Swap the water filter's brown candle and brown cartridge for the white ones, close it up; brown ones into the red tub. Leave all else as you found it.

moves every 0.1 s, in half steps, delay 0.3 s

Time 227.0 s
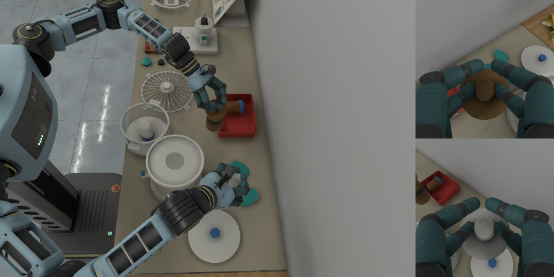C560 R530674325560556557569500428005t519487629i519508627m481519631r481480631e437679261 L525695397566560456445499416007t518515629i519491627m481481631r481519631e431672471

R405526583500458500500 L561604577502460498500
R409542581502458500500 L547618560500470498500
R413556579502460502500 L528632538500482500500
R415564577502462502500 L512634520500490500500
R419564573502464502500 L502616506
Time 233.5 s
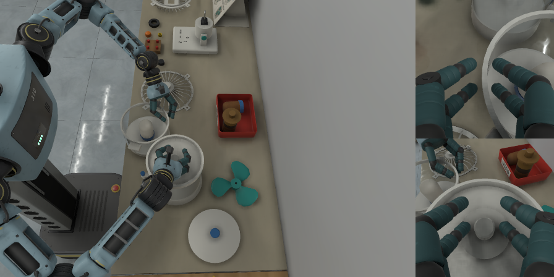C560 R490719361519556581597500478037t519473631i519527631m481527631r481473631e427700262 L477746415533569436411500454016t519516631i519483631m481483631r481516631e400677489

L498502498t500495500i500504500m500504500r500501500
Lt500500499i500504500m500504500
Li500504500m500504500
L500500500i500504500m500504500
Li500504500m500504500
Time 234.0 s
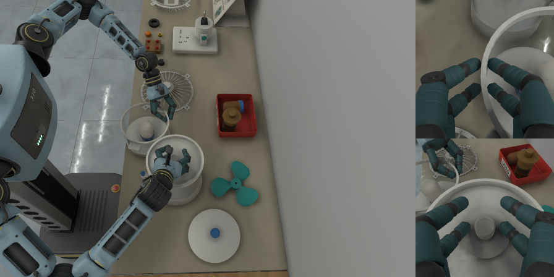C560 R489719361519556581597500478037t519473631i519527631m481527631r481473631e427700262 L477747415533570436411500454005t519510631i519489631m481489631r481513631e400677488

L498498500t500501500i500504500m500504500
Lt500495498i500508496m500508496r500490496
Lt500481490i500527482m500527482r500470483
Lt500470481i500540464m500540464r500458467
R496492494 L498496498498500504500t500469478i500542458m500543458r500459464
R494482486 L498494500496500512500t500472481i500540462m500541462r500462469
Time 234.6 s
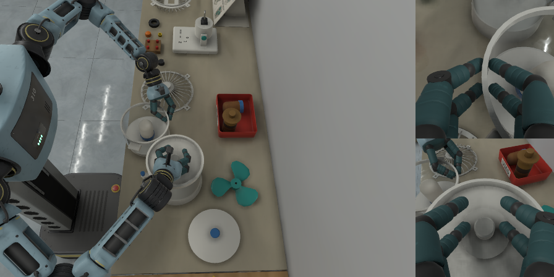C560 R490719361519556581597500478037t519473631i519527631m481527631r481473631e427700262 L477747415533570436411500454001t519511630i519494630m481493631r481511630e400677488

R490466470 L500490498494500518500t500477486i500535471m500536470r500468477
R486446452 L500488498494500524500t501476485i500536469m500537468r500467475
R489434432500504500500 L500482498494500522500t501473482i500538465m500540463r500464471
R491432418500508500500 L498474498t501469479i500540460m500543457r500461466
R503444406498516502500t500499500i500502500m500501500r500499500 L498456500t501469478
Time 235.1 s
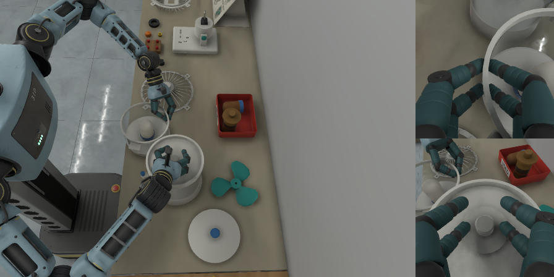C560 R489716358519556581597500477037t519473631i519527631m481527631r481473631e426699261 L477747415529571436412494454000t518509629i519496629m481494630r481507629e401678488

R517466400498526502500 L496428500
R531492400496532504500t500498500i500502500m500502500r500498500 L498404502498500504500m500543458
R541518404496536504500 L498386502
R547542414496538504500 L502374506
R551560425494540504500 L502368506e492466506
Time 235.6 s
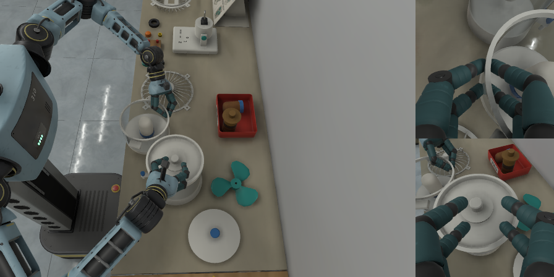C560 R490705341526557578595501468039t519472631i519528631m481528631r481472631e419692251 L477739415524572434412487454000t518510629i519497629m481494630r481507629e401676488

R549574434494540504500 L504366506
R547584444494542504500 L506366506
R544592450496544502500 L508368506
R542596454496548502500 L510368504
R540594454496550500500 L512368500
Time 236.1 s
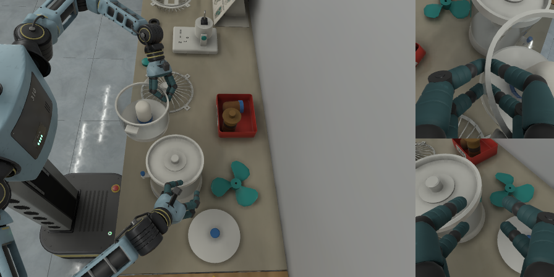C560 R500715325543560567583502444041t519471631i519529631m481529631r481471631e413689246 L478714416524572435412487454000t518510629i519497629m481494630r481507629e398670490

R540592450496550500500 L514368496
R541588446496548500500 L518372486
R543580440496546500500 L524378478e558474479
R539568442496540502500 L530394464
R533552448496530502500 L534420452498498502500
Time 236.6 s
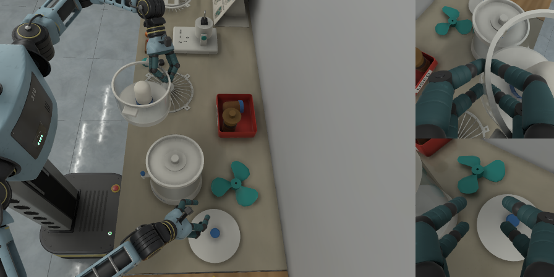C560 R510734315561563548561502421041t519471631i519529631m481529631r481471631e411693247 L481689417523572434412486454000t518510629i519497629m481494630r481507629e401666489

R520534462498520500500 L539458434
L543494418498500502500
L545526408498502502500i500539462m500543457r500462467
L547548404
L543564404498494500500
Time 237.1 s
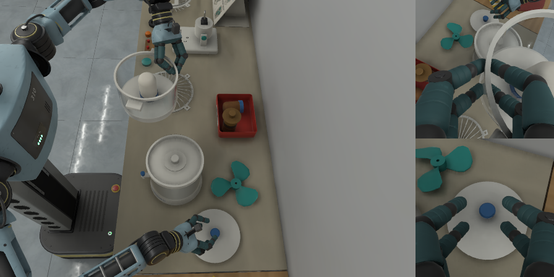C560 R517746304570564532542500409041t519471631i519529631m481529631r481471631e411699251 L488672408524572435413486453000t518510629i519497629m481494630r481507629e414662484

L541572404498478500500e548508460
L537572406498464500500
L535568408498454500500
L531552420496458500500
R498498500 L525532434496468502500
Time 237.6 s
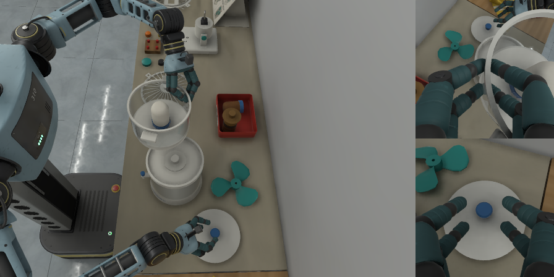C560 R517747304570564531540500409041t519471631i519529631m481529631r481471631e411700251 L498683389527572436415486449000t518510629i519497629m481494630r481507629e427663475

L518514456
hold
hold
L496496500
hold
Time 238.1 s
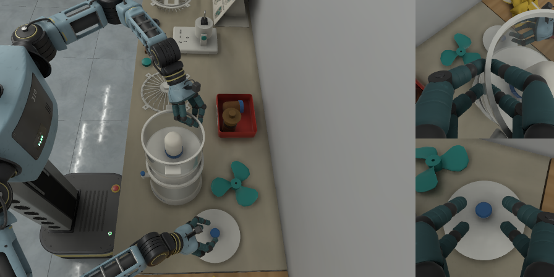C560 R517747303570564531540500409041t519471631i519529631m481529631r481471631e411700251 L504692375541572444429486431000t518510629i519497629m481494630r481507629e435662467

hold
hold
Lm500543456
R498498502 L496496502496500502500
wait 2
R498498502
hold
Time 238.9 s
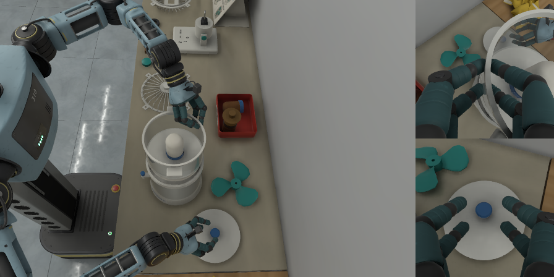C560 R517747304570564531540500409041t519471631i519529631m481529631r481471631e411700251 L505692375541572444429486431000t518510629i519497629m481494630r481507629e436662466

hold
R508512508 L494506504
R520526514 L492516506500500502500
R538550522 L492532508
R548562526 L494540506
R546560524 L496538506
R532546518498500500500 L496528504500500500500
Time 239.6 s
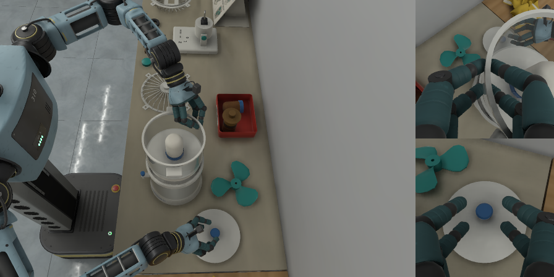C560 R519748304570564531541500409041t519471631i519529631m481529631r481471631e412701252 L504693375541571443429486431000t518510629i519497629m481494630r481507629e435663467

R518526510 L494516502504500494500
R506514506t500506500i500494500m500494500r500506500 L492510500508500488500
Rt500512500i500488500m500488500r500512500 L492506498510500484500i499539463m500543455r499462468
R498502502t500512500i500488500m500488500r500512500 L494506498512500480500t501475485i499532474m500537469r499469478
R498502500t500503499i500496499m500497499r500504499 L496504498510500484500t500491496i500513493m500514492r500488494
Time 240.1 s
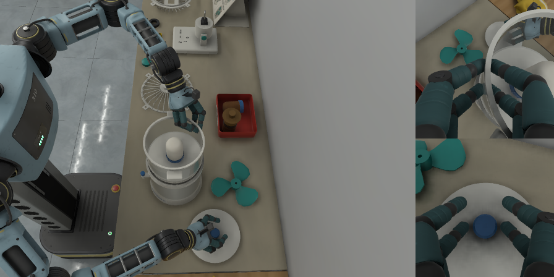C560 R527759309570564531541500409041t519471631i519529631m481529631r481471631e419707261 L504700376542572445429488431000t518510629i519497629m481494630r481507629e435665467

Rt500501499i500495498m500494498r500506498 Lt500502501i500499500m500498501r500500499
R498502500t500503498i500493497m500490496r500510496 Lt500504500i500498499m500496500r500502499
Rt500504498i500493497 Lt500506500i500497499m500494500r500504499
Rm500490497 Lt500511501i500488500m500487500r500508501
Ri500498499 Lt500507502i500486501r500510502
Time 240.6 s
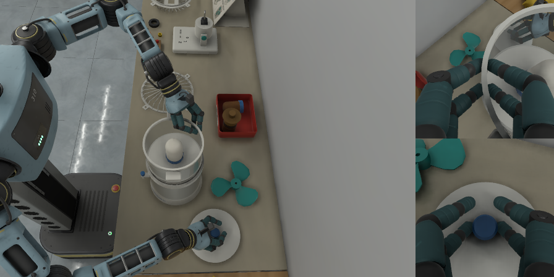C560 R527760309570564531541500409021t519481631i519518631m481522631r481478631e420707262 L504702375550571450429501430000t518509629i519494630m481494630r481509630e435665467

Li500489501m500492501r500511502
Li500495500r500509501
L498498502i500499501r500507501
Li500501500r500501500
L498498502t500501500r500497500
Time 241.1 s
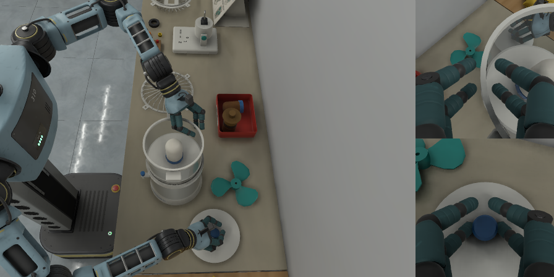C560 R527760309570564531541500409011t519485629i519512628m481522631r481479631e420708262 L504702375550571450429502430023t518520630i519481631m481481631r481519631e435665467

Lr500496500
hold
Lr500498500
Lr500498500
hold
hold
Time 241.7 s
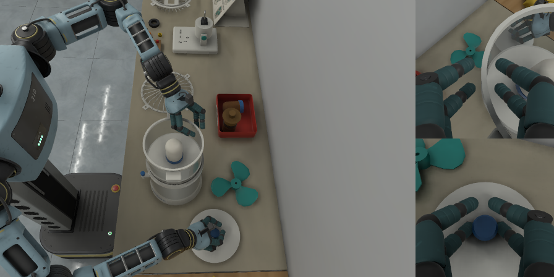C560 R527760309570564531541500409010t519485629i519512628m481522631r481479631e420708262 L504701376550571450429502430024t518520631i519480631m481480631r481520631e435665468

hold
hold
hold
hold
hold
hold
hold
Lr500501500
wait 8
Lr500499499
hold
hold
hold
R498486500 L498484502
R498470500 L498466502
R498438500 L498434502r500501501
R498408502 L498410502
R500382498500498500500 L494398504e500454494
R500366498 L490402512e494460502
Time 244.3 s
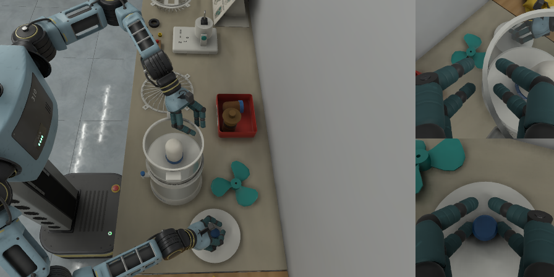C560 R527758308570564531540500409010t519485629i519512628m481522631r481479631e420707261 L504699376550571450429502430024t518520631i519480631m481480631r481519630e435664468

R502356498500494500500 L480420536498504498500e476476524
R500354498500490500500 L469440564496508498500t500506500i500493500m500494500r500506500e456494546
R500352502500484500500 L455462592494512498500e431512567
R498352504500480500500 L445480611494516498500m500494500e411522577
R496352508500476500500 L439494619492518496500t500509500i500491500m500490500r500509500e393524579
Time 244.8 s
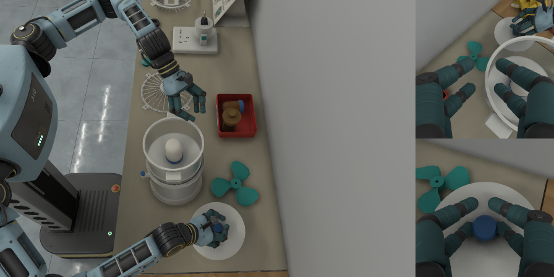C560 R528731308569564532543500410010t519485629i519512628m481522631r481479631e421698255 L502680380550570449427502431026t518521631i519479631m481479631r481521631e432657470

R492352512500474500500 L437498621492520496500t500506500i500494500m500494500r500506500e385526573
R488354518500472500500 L437496617492518498500t500512500i500488500m500487500r500513500
R482356524502472500500 L439492611494514498500t500505500i500495500m500495500r500506500
R474362536502470500500 L449492591496510498500t500513500i500486500m500486500r500514500
R466368546500470500500 L461492568
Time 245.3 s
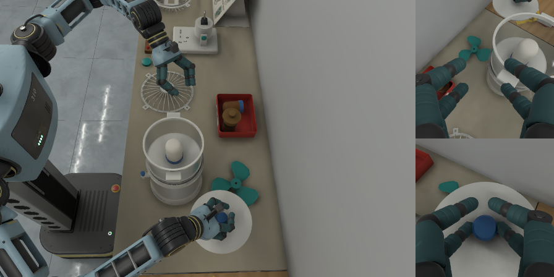C560 R527705309564565541554500416010t519485629i519512628m481522631r481479631e425690254 L492677400546566441421501439046t518531631i519469631m481469631r481531631e416660483

R455380562500470500500 L478494540
R447392573500472500500 L488498520500502502500
R437408585500472500500
R429420593500472498500
R423436603500470498500
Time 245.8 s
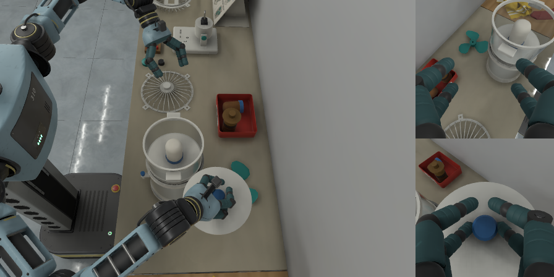C560 R521679318555564553570500429010t519485629i519512628m481522631r481479631e432681256 L484676415544564437418500443074t518545631i519455631m481455631r481545631e399663490

R419452607502472500500
R417470611502472500500
R415490613502474500500
R417512609500478500500
R421534601500482500500 L498498498
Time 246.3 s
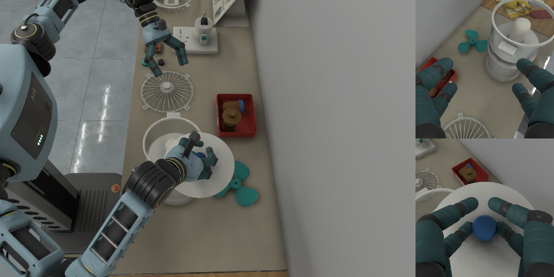C560 R507665338544564563582499443010t519485629i519512628m481522631r481479631e438676262 L484676416543564437417500444075t518546631i519454631m481455631r481546631e398663490

R435562581
R451582560502492500500
R470586534
R484576514
R492558502e486534496
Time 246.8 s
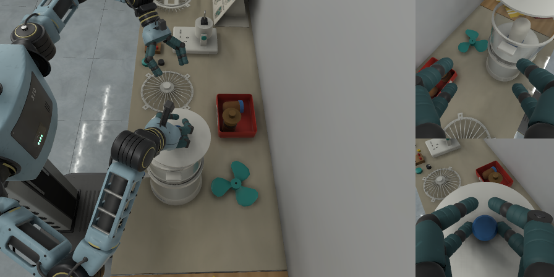C560 R492670359536564568589499454010t519485629i519512628m481522631r481479631e442678267 L484676416543564437417499444075t518546631i519454631m481455631r481546631e398663490

R496538498
R498522498
R498510498t500499500
Rt500496501i500504501m500494498r500505498
Rt500491502i500512503m500502500r500498500
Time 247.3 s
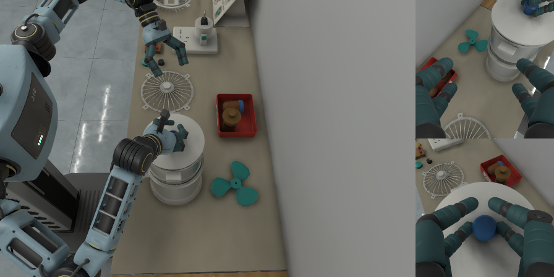C560 R490684362534564569590500456010t519485629i519512628m481522631r481479631e438687266 L484676416543564437417499444075t518546631i519454631m481455631r481546631e398663490

R498498500t500488502i500516503m500507500r500493500
Rt500490501i500514502m500508500r500493500
Rr500494501
R498498498m500503500
hold
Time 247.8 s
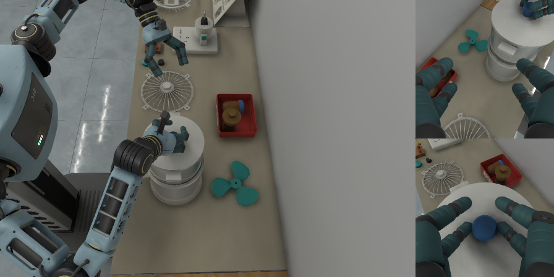C560 R490684362534564569590500456031t519475631i519523630m481525631r481475631e438687266 L484676416543564437417499444075t518546631i519454631m481455631r481546631e398663490

hold
hold
hold
R498500496 L498500496
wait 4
R492486490
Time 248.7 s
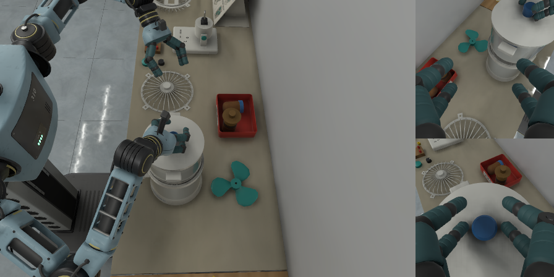C560 R490684362534564569590500456041t519471631i519529631m481529631r481470632e438687266 L484676416543564437417499444075t518546631i519454631m481455631r481546631e398663490

R488472480
R480450462
R475436446
R477440428
R481456412t500497500i500503500m500502500r500498499
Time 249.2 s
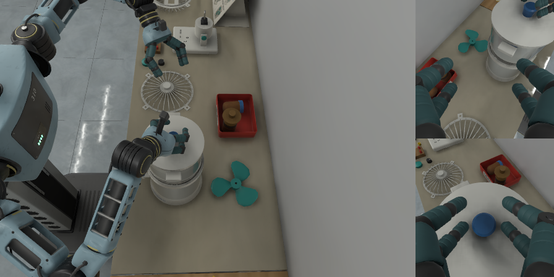C560 R488681359534564569590500455041t519471631i519529631m481529631r481470632e437685264 L484676416543564437417499444075t518546631i519454631m481455631r481546631e398663490

R489490396498500502500
R497518384496502502500t500494500i500506500m500506500r500495499
R503542378496504504500r500496500
R505556378496506502500t500494500i500506500m500506500r500494500
R505562378498508502500t500495500i500506500m500505500r500495500
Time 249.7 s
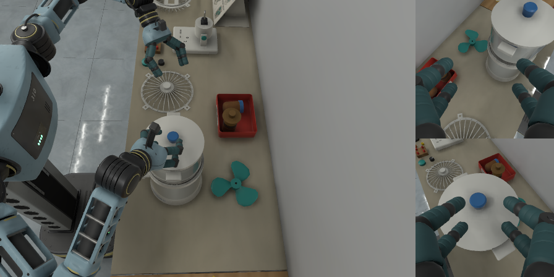C560 R486673344535564569589500455045t519469631i519531631m481531631r481469631e432682257 L484676416543564437417499444075t518546631i519454631m481455631r481546631e398663490

R503560378500508500500t500495500i500506500m500506500r500494500
R501554378500508500500t500494500i500506500m500506500r500494500
R499546384500506498500i500505500m500506500r500494500
R499534404t500494500i500507500m500507500r500493500
R499524428500504498500
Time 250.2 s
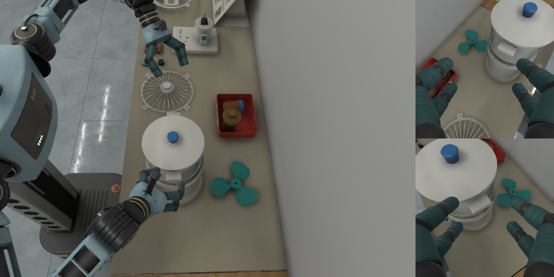C560 R487684320537565567587500451061t519461631i519538631m481538631r481462631e412680243 L484676416543564437417499444075t518546631i519454631m481455631r481546631e398663490

R498512456
hold
hold
hold
hold
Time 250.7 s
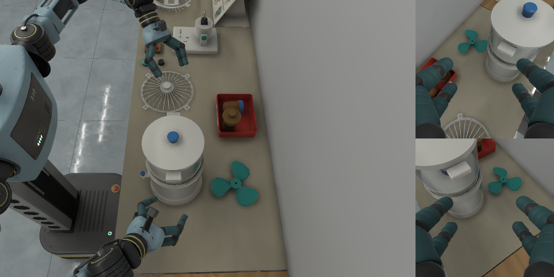C560 R487690303540564566586500449075t519454631i519546631m481546631r481454631e396668237 L484676416543564437417500444075t518546631i519454631m481455631r481546631e399663490

hold
hold
R496500502
hold
R496502502
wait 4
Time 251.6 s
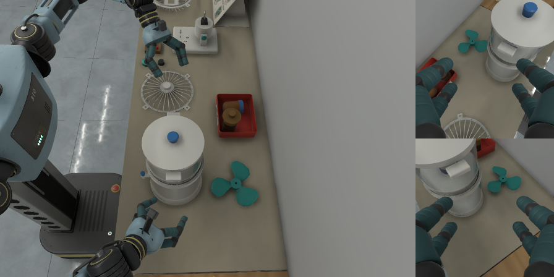C560 R487691303540564566586500449075t519454631i519546631m481546631r481454631e396667237 L484676416543564437417500444075t518546631i519454631m481455631r481546631e399663490

hold
hold
hold
hold
hold
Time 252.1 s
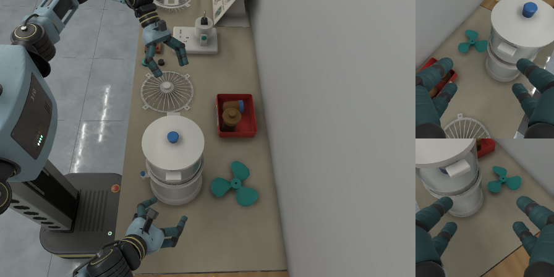C560 R487691303540564566586500449075t519454631i519546631m481546631r481454631e396667237 L484676416543564437417500444075t518546631i519454631m481455631r481546631e399663490

hold
hold
hold
hold
hold
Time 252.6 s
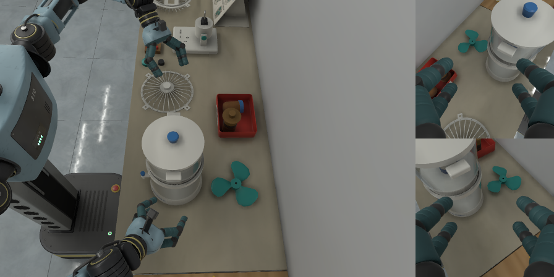C560 R487691303540564566586500449075t519454631i519546631m481546631r481454631e396667237 L484676416543564437417500444075t518546631i519454631m481455631r481546631e399663490

done
